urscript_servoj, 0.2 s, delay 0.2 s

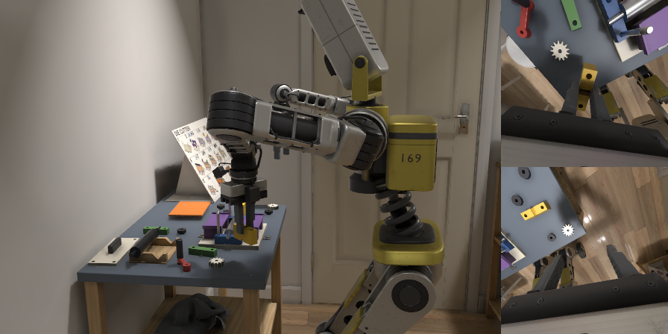R joints 66 84 -51 118 -85 105 43, 340 -380 187, 0 0 -100, -17 -99 0, 75. L joints 113 42 -120 129 -86 68 44, 327 143 96, 0 0 -100, -62 -79 0, 20. Torso joints 374. Base. Camera -12 1292 511, 26 -94 -21, -96 -26 -2
servoj([1.1568, 1.4658, -0.8887, 2.0535, -1.4809, 1.8318, 0.7536]) # right
rq_move(81) # right
servoj([1.9699, 0.7277, -2.0947, 2.2550, -1.4944, 1.1910, 0.7727]) # left
rq_move(209) # left
set_torso([0.374])
set_base([0.000, 0.000, 0.0000])

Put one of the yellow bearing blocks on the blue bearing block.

servoj([1.1555, 1.4674, -0.8893, 2.0547, -1.4811, 1.8289, 0.7532]) # right
servoj([2.0444, 0.5150, -1.9941, 2.0034, -1.2601, 1.2537, 1.1431]) # left
rq_move(255) # left
set_base([0.000, 0.000, 0.0003])
